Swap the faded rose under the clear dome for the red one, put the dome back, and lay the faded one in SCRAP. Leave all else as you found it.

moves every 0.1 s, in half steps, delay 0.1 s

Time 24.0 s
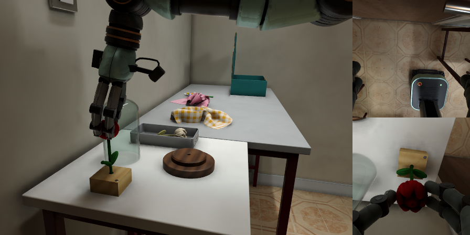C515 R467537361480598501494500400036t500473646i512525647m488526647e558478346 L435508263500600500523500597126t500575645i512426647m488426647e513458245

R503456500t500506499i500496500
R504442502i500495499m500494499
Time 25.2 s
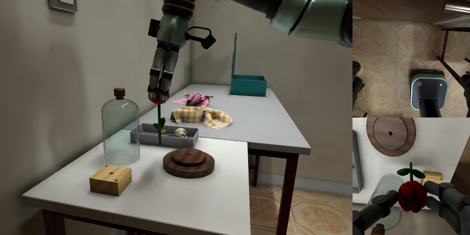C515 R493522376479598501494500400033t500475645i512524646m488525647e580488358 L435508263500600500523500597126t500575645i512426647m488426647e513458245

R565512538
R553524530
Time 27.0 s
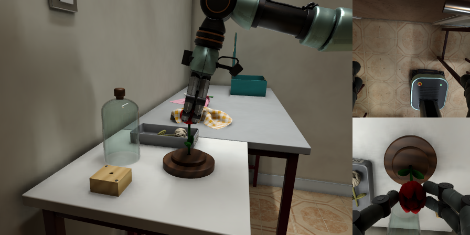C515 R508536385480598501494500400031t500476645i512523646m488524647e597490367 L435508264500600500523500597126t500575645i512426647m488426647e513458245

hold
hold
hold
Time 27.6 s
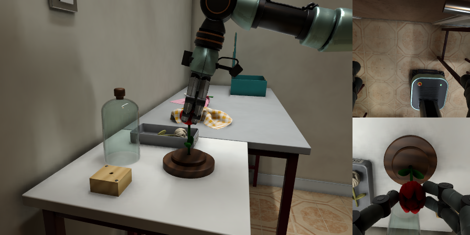C515 R507536385479598501494500400030t500476645i512523646m488524647e597490367 L435508264500600500523500597126t500575645i512426647m488426647e513458245

R502494499t500498500i500503500m500503500
Rt500497500i500504500m500504500
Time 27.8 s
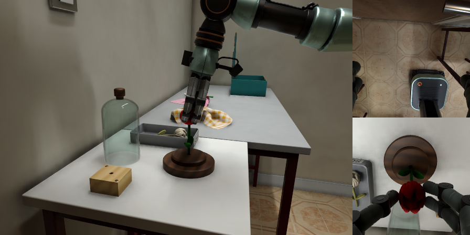C515 R507536385479598501494500400032t500475645i512523646m488524647e597490367 L435508264500600500523500597126t500575645i512426647m488426647e513458245

R504494499t500496500i500505500m500505500
R504490499t500488500i500512500m500512500
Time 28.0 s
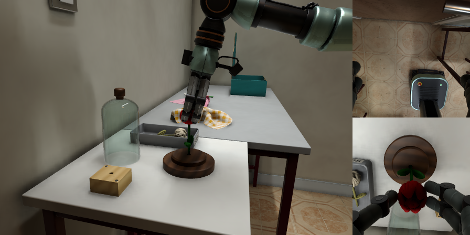C515 R507536385479598501494500400036t500473645i512526646m488527647e597490367 L435508264500600500523500597126t500575645i512426647m488426647e513458245

R504480499t500480500i500519500m500519500
R504460502500498503500t500474500i500525500m500524499
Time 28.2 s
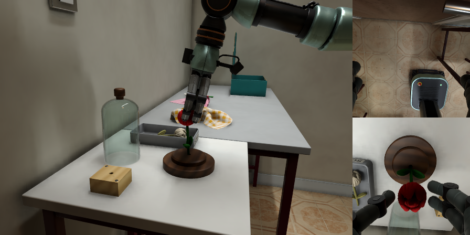C515 R508535385479598501494500400048t500467645i512532646m488533647e597490367 L435508263500600500523500597126t500575645i512426647m488426647e513458245

R498440504501496507500t500476500i500527500m500526499
R473440515499492517500t500483500
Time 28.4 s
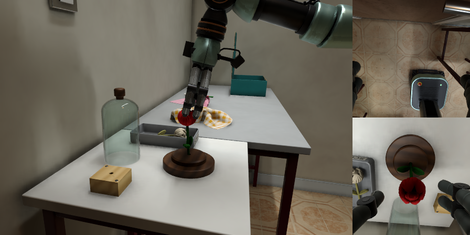C515 R508530385478598501495500400080t500451646i512547647m488548647e597490368 L435508263500600500523500597126t500575645i512426647m488426647e513458245

R444452527498488525500t500489500m500510500
R424474535498486531500
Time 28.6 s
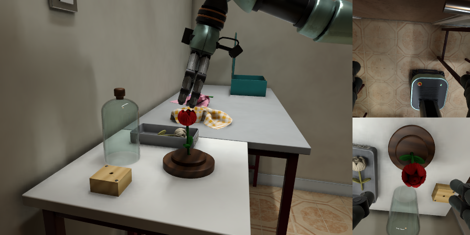C515 R504524387471596500498499400103t500440646i512560647m488560646e597488372 L435508263500600500523500597126t500575645i512426647m488426647e513458245

R417492536498486534500
R423500530499486533500t500500499
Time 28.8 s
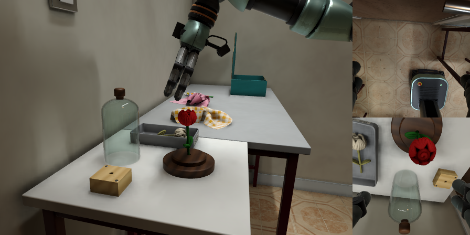C515 R495522391461592498503499400108t500437646i512562647m488562647e595487376 L435508264500600500523500597126t500575645i512426647m488426647e513457245

R435500525501488528500t500501500
R455498518500492521500
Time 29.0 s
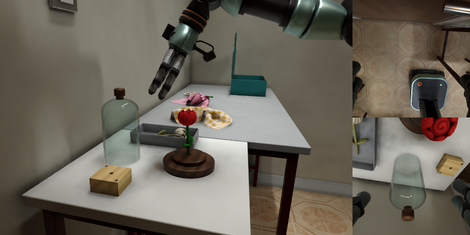C515 R487522394451587495508499400108t500437645i512562647m488562647e593485378 L435508264500600500523500597126t500575645i512426647m488426647e513457245

R472498511499496514500
R488500505
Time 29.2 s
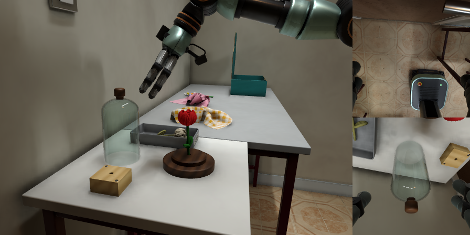C515 R482522396446584494511500401107t500437646i512562647m488562647e591484379 L435508264500600500523500597126t500575645i512426647m488426647e513458245

R497498500t500499500
hold
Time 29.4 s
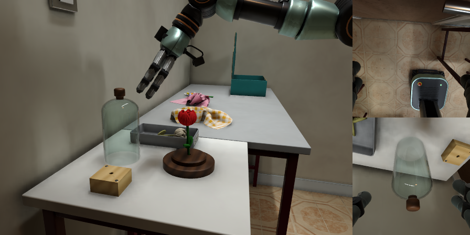C515 R481522397445583494511500401107t500437646i512562647m488562647e590484379 L435508264500600500523500597126t500575645i512426647m488426647e513458245

hold
R497508497t500501500i500499500
R488518495t500504501i500497501m500497501
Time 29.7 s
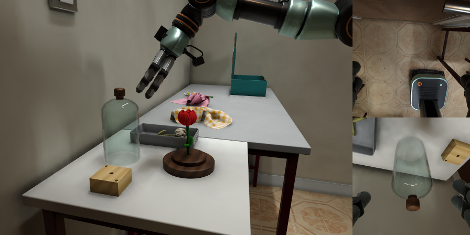C515 R481522396445583494511500401108t500437646i512562647m488562647e590484379 L435508264500600500523500597126t500575645i512426647m488426647e513458245

R476532494t500502500i500498500m500498500
R471542494t500503500i500497500m500498500
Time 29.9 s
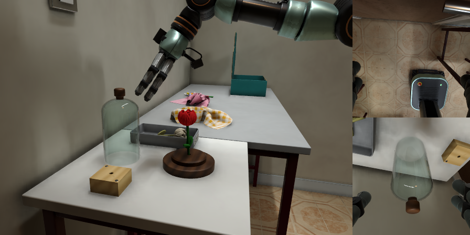C515 R480524396444583494511500401106t500438646i512561647m488561647e589484378 L435508264500600500523500597126t500575645i512426647m488426647e513458245

R467548492t500505500i500496500m500497500
R468550494t500498500i500501500m500501500
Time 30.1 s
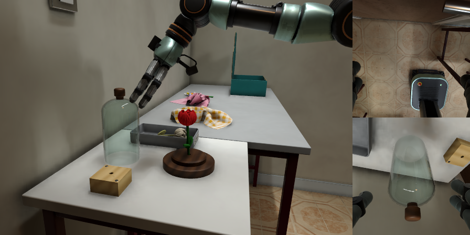C515 R477529396445583493511500401103t500440646i512559647m488560647e585485376 L435508264500600500523500597126t500575645i512426647m488426647e513458245

R468550494t500498500m500501500
R471546494
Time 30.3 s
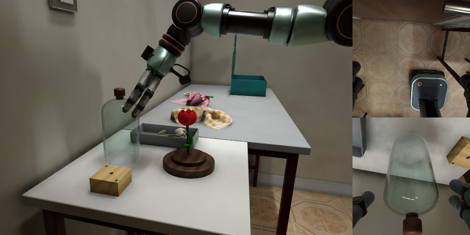C515 R473535395445583493511500401100t500442646i512558647m488559647e581484373 L435508264500600500523500597126t500575645i512426647m488426647e513458245

R478536496
R485522495
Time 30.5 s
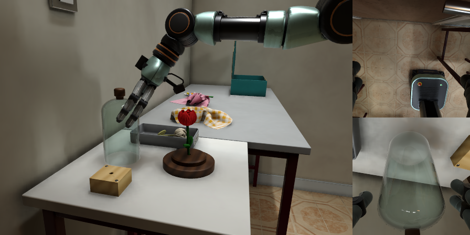C515 R469540395445583493511500401104t500439646i512560647m488560647e577483372 L435508264500600500523500597126t500575645i512426647m488426647e513458245

R493508498
hold
